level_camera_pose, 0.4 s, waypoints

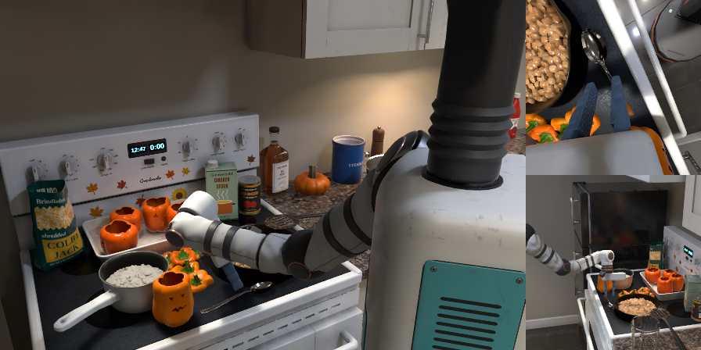R -63 600 864, 35 93 12, 30 0 -95, 28. Camera 654, 0 36 93, 100 0 0
R484650466535593512530500405028

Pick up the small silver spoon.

R483654465535592519549500413028
